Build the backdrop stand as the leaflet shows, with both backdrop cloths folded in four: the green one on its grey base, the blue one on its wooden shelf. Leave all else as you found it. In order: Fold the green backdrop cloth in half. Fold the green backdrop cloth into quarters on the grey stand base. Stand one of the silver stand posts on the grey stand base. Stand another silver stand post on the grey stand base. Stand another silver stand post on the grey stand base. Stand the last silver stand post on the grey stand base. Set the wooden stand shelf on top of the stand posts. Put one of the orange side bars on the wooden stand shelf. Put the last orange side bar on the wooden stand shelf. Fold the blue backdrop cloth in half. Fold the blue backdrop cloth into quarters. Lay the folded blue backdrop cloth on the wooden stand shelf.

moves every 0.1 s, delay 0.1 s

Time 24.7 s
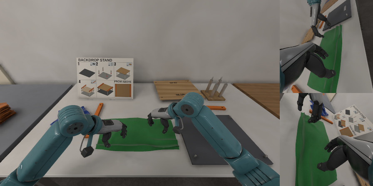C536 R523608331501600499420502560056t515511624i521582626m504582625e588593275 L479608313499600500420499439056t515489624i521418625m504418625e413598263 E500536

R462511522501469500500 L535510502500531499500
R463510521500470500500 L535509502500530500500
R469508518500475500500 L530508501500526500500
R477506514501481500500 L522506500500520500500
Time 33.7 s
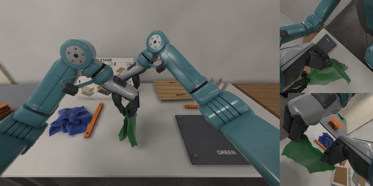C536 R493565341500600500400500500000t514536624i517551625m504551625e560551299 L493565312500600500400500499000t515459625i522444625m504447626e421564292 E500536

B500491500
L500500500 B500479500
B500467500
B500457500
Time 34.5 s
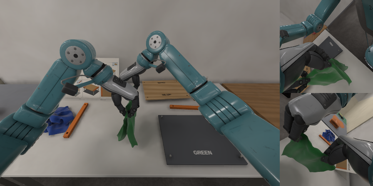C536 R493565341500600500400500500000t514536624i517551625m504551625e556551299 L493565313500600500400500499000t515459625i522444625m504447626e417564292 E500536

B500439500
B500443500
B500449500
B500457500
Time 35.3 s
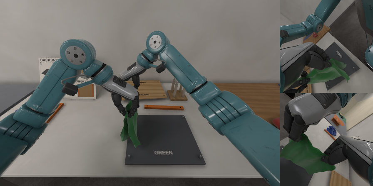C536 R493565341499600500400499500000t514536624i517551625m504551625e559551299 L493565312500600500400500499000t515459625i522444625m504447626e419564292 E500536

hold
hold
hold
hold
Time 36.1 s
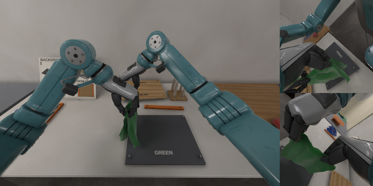C536 R493565341500600500400500500000t514536624i517551625m504551625e560551299 L493565313500600500400500499000t515459625i522444625m504447626e421564292 E500536

R502510500 L502509500
R504520499 L505519500
R509527500 L510527500
R513529500 L514529499500501500500
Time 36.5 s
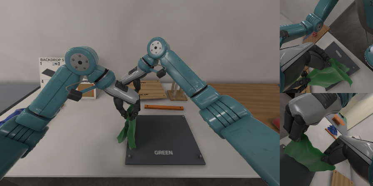C536 R494571341500600500400500500000t514536624i517551625m504551625e561554299 L494571313500600500400500499000t515459625i522444625m504447626e421566291 E500536

R521529500 L521529499
R527528500 L527528500
R531527500 L532526500
R534526500 L534526500
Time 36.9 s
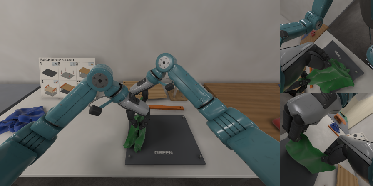C536 R504583341500600500400500500000t514536624i517551625m504551625e569563297 L504583312500600500400500500000t515459625i522444625m504447626e425573290 E500536

R535526500 L534526500
R535527500 L535527500
R535527500 L535527500
R535526500 L535526500
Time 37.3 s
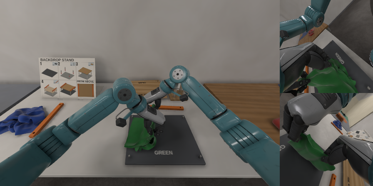C536 R519595341500600500400500500000t514536624i517551625m504551625e581571292 L519594312500600499400500500000t515459625i522444625m504447626e435577290 E500536

R535526500 L535526499
R535527500 L535526499
R534526500 L534526500
R533525500 L533525500e524500498
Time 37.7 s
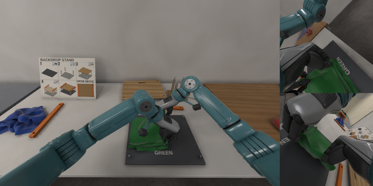C536 R534606341500600500400500500000t514536624i517551625m504551625e590577286 L534606312500600499400500500000t515459625i522444625m504447626e447580288 E500536

R530522500 L530522500e518493502
R526518500 L526517500e515488504
R519513500 L519512500e511490503
R513509500 L513509500e508494501
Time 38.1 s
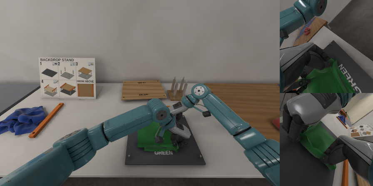C536 R546615341500600500400500500000t514536624i517551625m504551625e596580281 L546615312499600499400499500000t515459625i522444625m504448626e456578289 E500536

R507506500 L506505500e504498500
hold
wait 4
Rt502517494i503488495m501497498 Lt502484493i499508497m500506497
Rt501505498i503498499m500506500 Lt501497497i499499499m500496498
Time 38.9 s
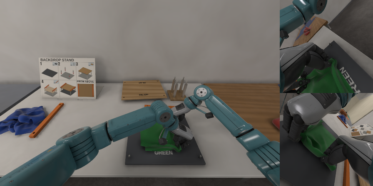C536 R549616341500600500400500500000t514535625i517551625m504550625e598580280 L549616313500600500400500500000t515459625i522444625m504448626e459576289 E500536

Rt501494500i503513501m500515501 Lt500511500i499491501m500488500
Rt500490500i501517501m500516501 Lt500515500i500488501m501485500
Rt500488500i501519500m500513500 Lt500517501i500489501m501487501
Rt500493500i501509499m500506500 Lt500509500i500495500m500494500
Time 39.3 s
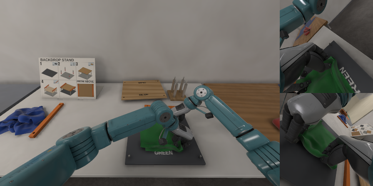C536 R549616341500600500400500500015t516531624i520560626m504563625e598580280 L549616312500600500400500500015t515467624i521436625m504438625e459576289 E500536

Rt500498500 Lt500503500
hold
hold
hold
R503499500 L503500500
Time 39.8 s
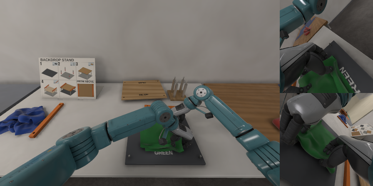C536 R549616341500600500400500500028t515525624i521569625m504569625e598580280 L549616312500600500400500500028t515475624i521431625m504432625e459576289 E500536

R508499500 L508499500e506494502
R513496500 L513495500e509487504
R514491500499500499500 L515490500e511483505
R512482500 L511482502501499500500e507477508
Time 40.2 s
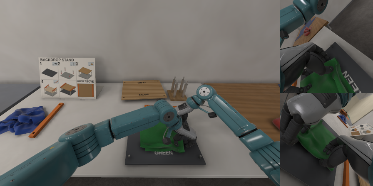C536 R552615341500600500400500500028t515525624i521569625m504569625e599580279 L552615312500600500400500500029t515475624i521431625m504432625e461574290 E500536

R508474501500502500500 L504473504501498499500e499471511
R503468503500505500500 L492469512500495499500e488466514
R499468505500510500500 L480470521499490500500e478462515
R497471509500515500500 L469474532500486500500e470463514
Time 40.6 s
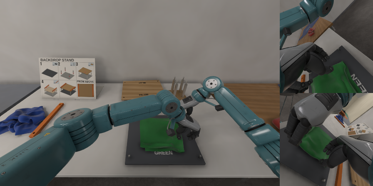C536 R555604342501600500400501505028t515525624i521569625m504569625e602576281 L552604316500600501400500494029t515475624i521431625m504432625e461562295 E500536

R497474511500518500500 L461477539500483500500e466472509
R497475512500519500500 L457479542499481500500e467482505
R496476511500519500500 L457480543499480500500e470486503
R496477511500520500500 L458481543500480500500
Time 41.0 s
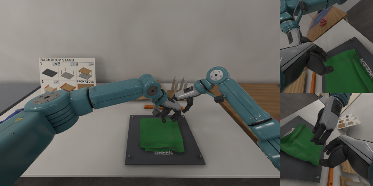C536 R554592347501600499405501531028t515525624i521569625m504569625e603572282 L535594333500600500405500468029t515475624i521431625m504432625e447549299 E500536

R496477512500520500500 L457480543500480500500
R496476512500520500500 L457480543500480500500
R496476511500519500500 L457480544501480500500
R497476511501519500500 L458481543500480501500
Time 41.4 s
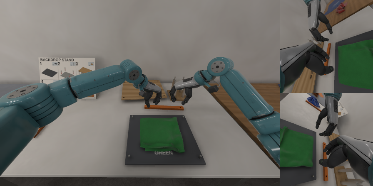C536 R552582351501600499418501558028t515525624i521569625m504569625e602568284 L517585351501600500419501442029t515475624i521431625m504432625e437544299 E500536

R497477512501519500500 L459480542500481501500
R497480510500517500500 L463482537500483500500e497486499
R497483508500514500500 L469486531501486500500
R499489505500509500500 L481491520501491501500
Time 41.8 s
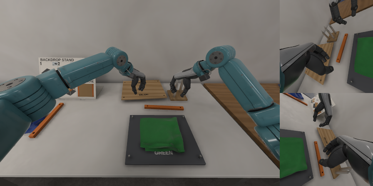C536 R551573356500600499436501577028t515525624i521569625m504569625e600563288 L500577368501600500437500422029t515475624i521431625m504432625e434539298 E500536

R500496502500504500500 L493496508
hold
hold
hold
B501498500
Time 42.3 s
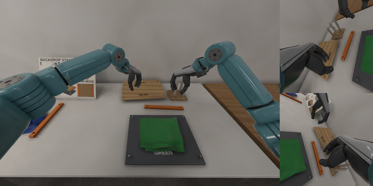C536 R551571357500600499441501581028t515525624i521569625m504569625e599561289 L497576371500600500441500419029t515475624i521431625m504432625e435537299 E500536

B505490500
B510480500
B514470499
R502501501500500500500 B518461499
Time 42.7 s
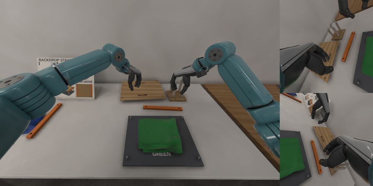C536 R551571357501600499441501581028t515525624i521569625m504569625e599562289 L497575372500600501441501419029t515475624i521431625m504432625e435537299 E500536

B522454500
B525448500
B526445499
B527443499
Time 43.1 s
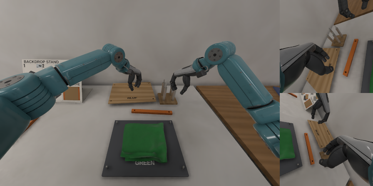C536 R551571357501600500441501581028t515525624i521569625m504569625e599561289 L497576371500600500441500419029t515475624i521431625m504432625e435537299 E500536

B527443499
B526444499
B524448499
R499500500 B522453500
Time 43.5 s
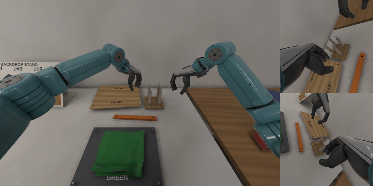C536 R551571357500600499441501581028t515525624i521569625m504569625e598561289 L497576371500600500441500419029t515475624i521431625m504432625e435537298 E500536

B519460500
B516468500
B511477500
B506486500
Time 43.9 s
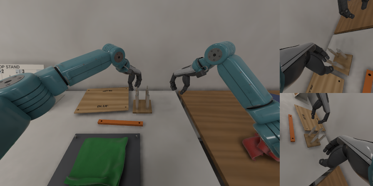C536 R550571357500600499441501581028t515525624i521569625m504569625e598561289 L497576371500600500441500419029t515475624i521431625m504432625e434537298 E500536

hold
hold
hold
hold
